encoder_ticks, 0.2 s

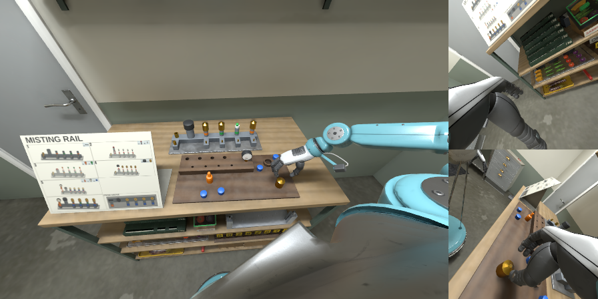R joints 74 104 -101 116 119 -35 -64, 299 -417 946, 0 0 -100, 63 78 0, 42, tips 15 18 124, 24 75 125, 7 75 125. L joints -59 35 12 113 22 -15 15, 150 400 754, 0 0 -100, -100 0 0, 96, tips 15 12 123, 21 -106 124, 4 -106 125. Torso joints 374. Base. Head -30 46. Camera 117 -40 1432, 61 -35 -71, -50 -87 0
2895,3227,896,3366,3399,1645,1322,42,15,18,124,24,75,125,7,75,125,1373,2442,2182,3334,2293,1876,2220,96,15,12,123,21,-106,124,4,-106,125,374,0,0,2048,1709,2566

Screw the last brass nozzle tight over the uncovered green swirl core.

2894,3212,877,3348,3420,1648,1277,42,15,18,124,24,76,125,7,76,125,1373,2442,2182,3333,2293,1877,2220,96,15,12,123,21,-106,124,4,-106,125,374,0,0,2048,1709,2566
